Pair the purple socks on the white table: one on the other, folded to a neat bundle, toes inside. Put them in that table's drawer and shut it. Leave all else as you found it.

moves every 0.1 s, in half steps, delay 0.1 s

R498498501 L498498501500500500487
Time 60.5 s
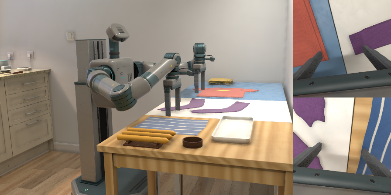C511 R535596645500600500457500410128e476564597 L586587751500600500457500410128e587556828

R498484501e498480497 L514498481500502500500e506484487
R498460501500500500493e497448495 L541500453500504500474e506458468
R504444502500506500500e500424496 L567500427e508430450
R513442506500514500483e504422502 L580500414500506500487e508422438
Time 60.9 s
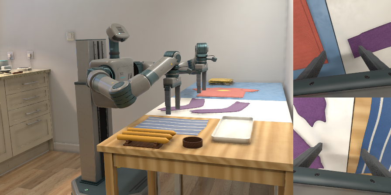C511 R535592645500600500457500410121e475561596 L590587747499600500456500410102e587553826

R529456512500528500500e517424508 L584500409499506498500e505416429
R544474517500544500482e526426515 L586500408498506497487e503430418
R559488522500556500500e533428522 L587500410498506497500e503454408
R568500526499566498483e538430526 L587500410498506497486
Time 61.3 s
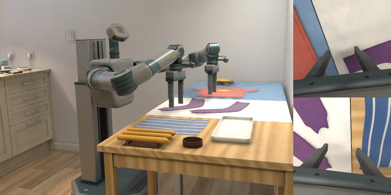C511 R540586647500600500442500418089e477548597 L604587732499600501453500412076e588540815

R574504527499570498500e546440532 L586500408498506497500
R574506527499572498482 L586502408498506497487
R574506527499572498500 L586502408498506497500
R574506527501572497483 L584502409499506498487
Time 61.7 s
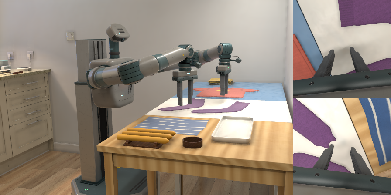C511 R553587651499600500415499448054e485537602 L619588717499600500450500413049e588537797

R566506527501564497500 L577502416499506498500
R557504523501556497500 L565500426
R549504521499548498500 L555500437500504496500
R541502517499540498500 L545500451
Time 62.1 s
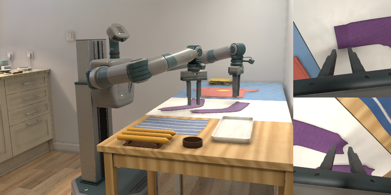C511 R564588655499600500402500482037e494536608 L632588703498600500448499415036e585536774

R526500512 L527500469
hold
R502498503500504500500
hold
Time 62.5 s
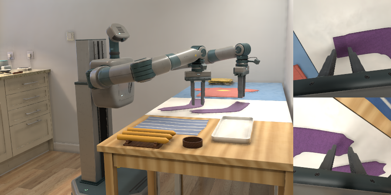C511 R568588657500600500400500496037e498536612 L637588698499600500447500415036e580536760

hold
hold
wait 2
R497496502 L496498505
L494496506
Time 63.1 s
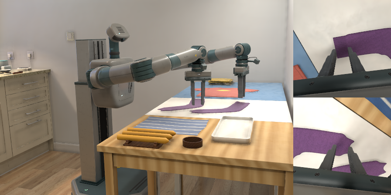C511 R568588657499600500400499497037e498536612 L637588698500600500447500415036e580536760

hold
L495498503
hold
hold
R498522501 L498524501
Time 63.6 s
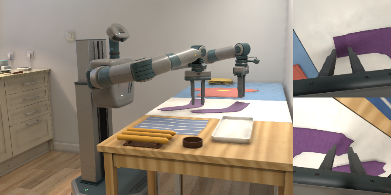C511 R568588657500600500400500497037e498536612 L636588698500600500447500415036e580536761

R501546502 L500546500500498500500
R501560502 L502560499
R501556502e503528498 L502554499
R498534501 L498534501500498500500
